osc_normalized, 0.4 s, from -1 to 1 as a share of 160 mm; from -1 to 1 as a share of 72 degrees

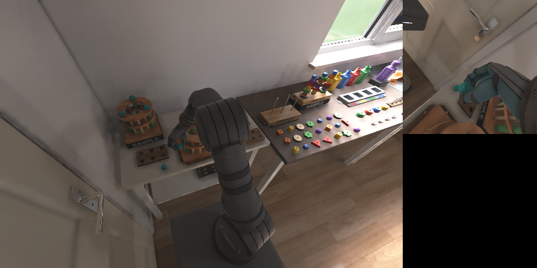R 432 82 176, 0 1 -100, -17 98 1, 20, tips 12 21 104, 20 55 105, 6 54 105. Base. Camera 12 133 743, 61 -22 -76, -34 -94 0

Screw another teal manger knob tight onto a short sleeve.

[0.221, -0.542, 0.110, 0.000, 0.000, 0.000, 0.85, 0.000, 0.000, 0.000, 0.000, 0.000, 0.000, 0.000, 0.000, 0.000, 0.000, 0.000, 0.000]
